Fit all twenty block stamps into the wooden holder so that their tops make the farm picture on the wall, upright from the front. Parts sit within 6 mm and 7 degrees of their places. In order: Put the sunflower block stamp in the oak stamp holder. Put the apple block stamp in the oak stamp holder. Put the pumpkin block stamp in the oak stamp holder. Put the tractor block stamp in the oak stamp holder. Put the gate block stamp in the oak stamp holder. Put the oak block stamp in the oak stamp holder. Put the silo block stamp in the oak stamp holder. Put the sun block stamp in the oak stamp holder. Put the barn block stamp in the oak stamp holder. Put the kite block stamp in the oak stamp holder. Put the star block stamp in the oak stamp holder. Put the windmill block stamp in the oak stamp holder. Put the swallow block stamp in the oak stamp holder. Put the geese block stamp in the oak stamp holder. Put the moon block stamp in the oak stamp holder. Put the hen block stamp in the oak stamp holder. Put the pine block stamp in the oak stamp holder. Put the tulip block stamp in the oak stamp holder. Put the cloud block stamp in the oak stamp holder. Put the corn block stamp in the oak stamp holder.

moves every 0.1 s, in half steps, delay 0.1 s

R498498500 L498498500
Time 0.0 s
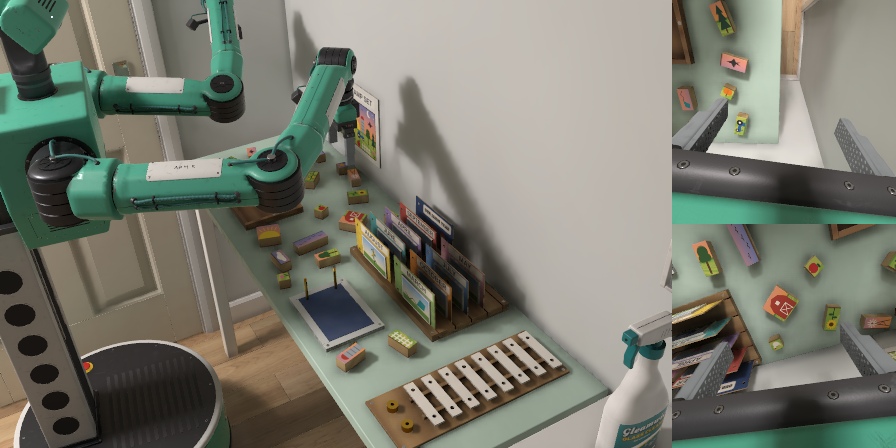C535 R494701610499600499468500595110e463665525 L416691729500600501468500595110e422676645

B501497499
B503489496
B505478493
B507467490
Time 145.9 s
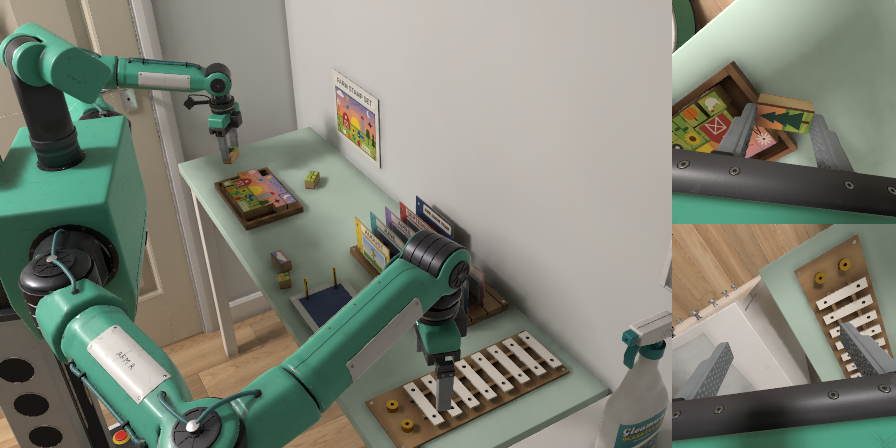C535 R526701431499600500485500599110e455665374 L416734677500600501519499598054e326660662

L540498411498396499500e541508519
L540500411498396499500e543510520
L542498410497396497500e553510521
L542498410498396499500e559514523
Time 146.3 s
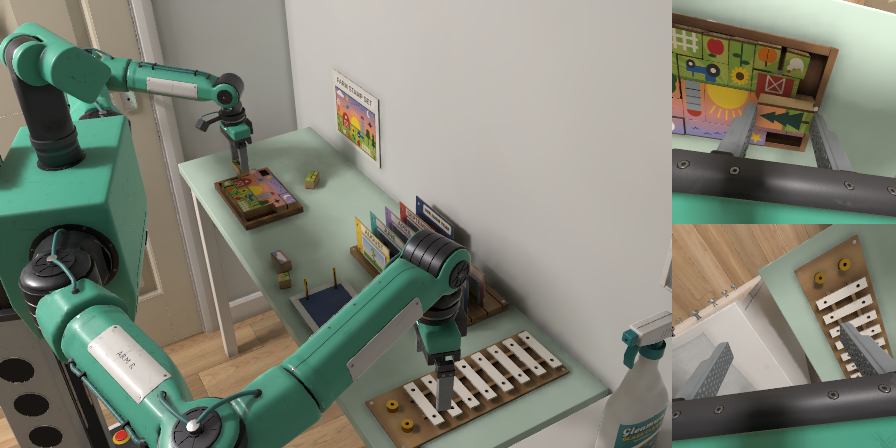C535 R526701431499600500485500599110e455665374 L425734658500600501445499583054e334662665

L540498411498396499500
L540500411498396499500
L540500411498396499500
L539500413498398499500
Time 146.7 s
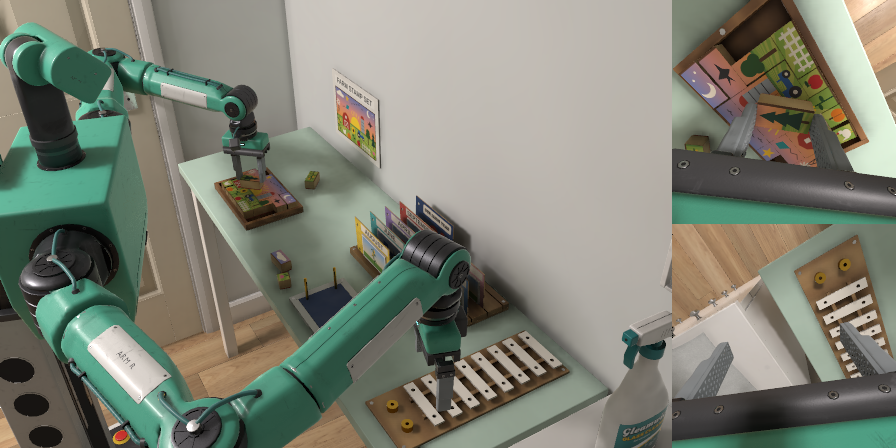C535 R526701431499600500485500599110e455665374 L434734639500600500402500521054e348664670

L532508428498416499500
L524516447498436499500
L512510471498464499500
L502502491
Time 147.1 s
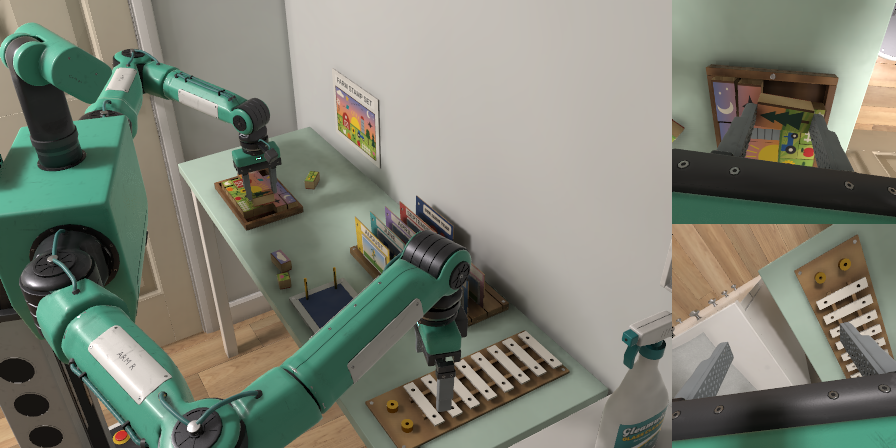C535 R526701431499600500485500599110e455665374 L442736623500600500409500459054e364667672

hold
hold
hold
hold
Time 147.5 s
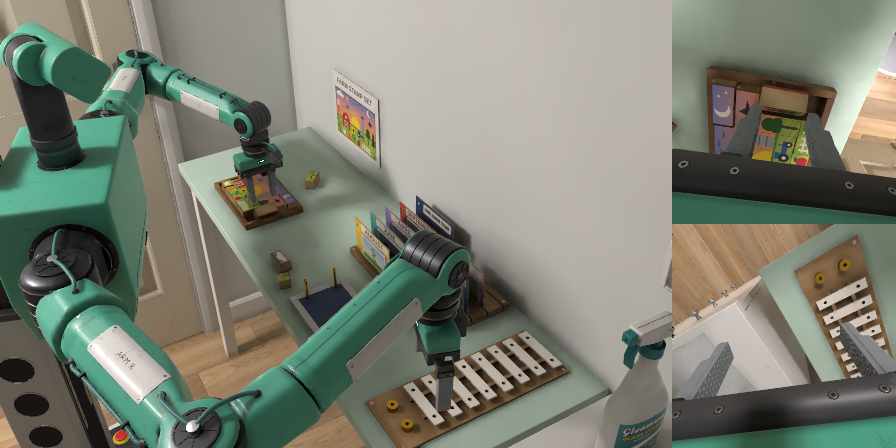C535 R525701431499600500485500599110e455665374 L442736622500600500411500455044e365668673

L498502499479500490522
L498504496457502480500
L495504496439502470500
L498502496429500464500
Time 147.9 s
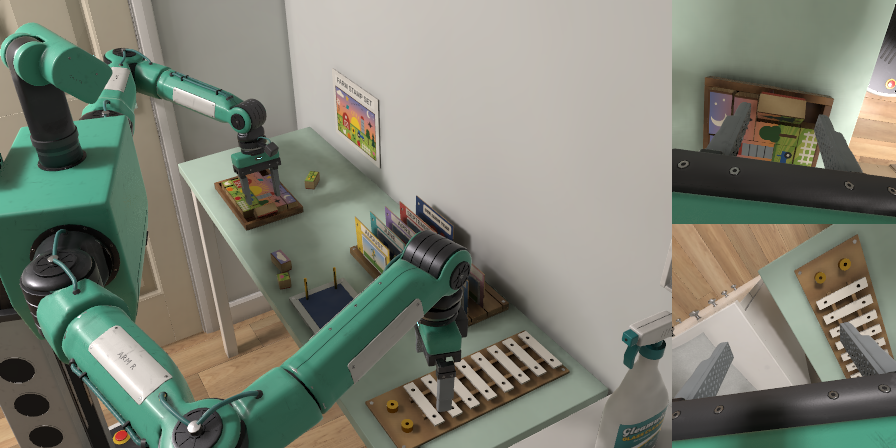C535 R526701431499600500485500599110e455665374 L442737621509597479410499456066e357666672

L503502500436498465500
L504502501452498473500
L502500501473500485500
hold
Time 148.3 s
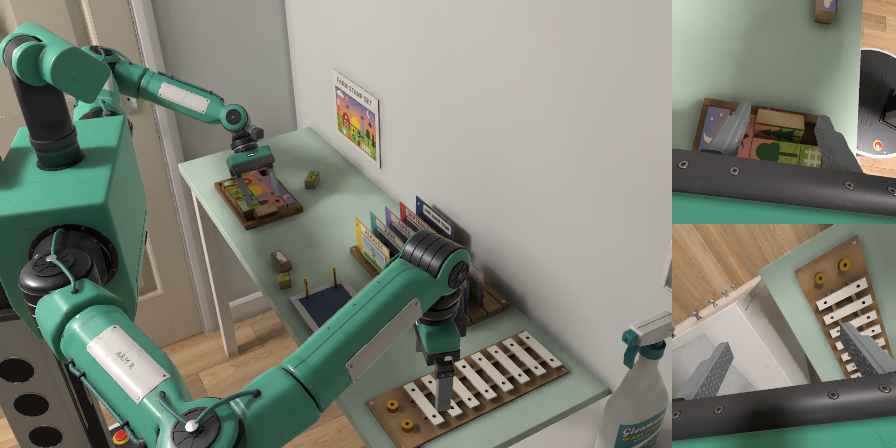C535 R525701431499600500485500599110e455665374 L442738621529576442411499455066e342662668

L498498499
hold
hold
hold
L496512502
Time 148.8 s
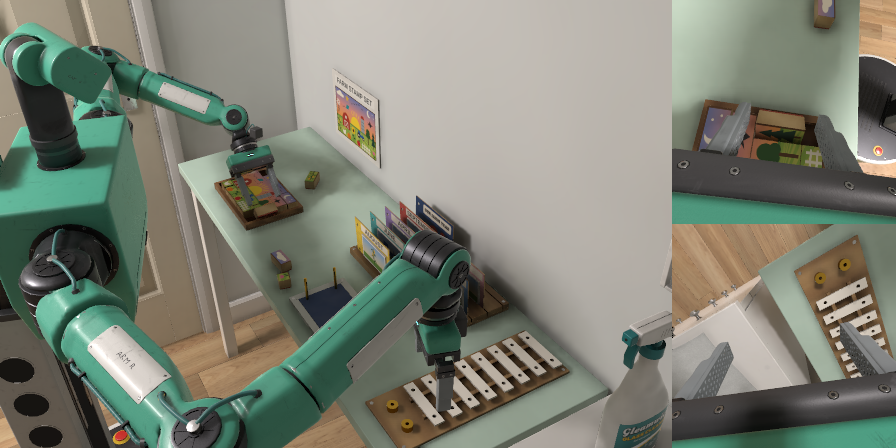C535 R526701431499600500485500599110e455665374 L443738621529575440410500455066e341662668

L493526502500498497500e504508501
L496526502
L497516500500500500481
hold
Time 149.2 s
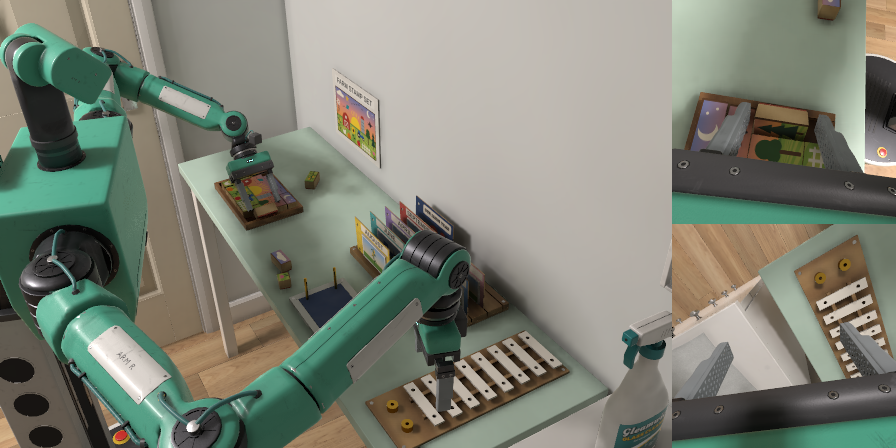C535 R525701431499600500485500599110e455665374 L442743622531574441411501455066e341663668

L498500499
hold
hold
L498488499
L500474497500500500490
